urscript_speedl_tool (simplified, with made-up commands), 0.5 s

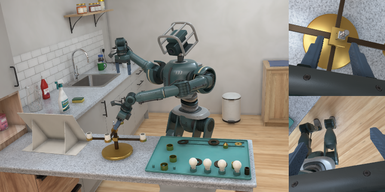R -186 483 2008, 0 100 0, -70 0 72, 110. L -231 730 1659, -51 85 13, 22 -2 98, 46. Base. Camera 920, -3 32 95, 100 9 0

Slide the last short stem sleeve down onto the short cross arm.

right: speedl(in_tool([0.000, 0.000, 0.000, 0.00, 0.00, 0.00]), a=5)
right: rq_move(0)
left: speedl(in_tool([-0.157, -0.109, -0.184, 0.06, -0.02, -0.11]), a=5)
left: rq_move(156)
set_base([0.000, 0.000, 0.000])
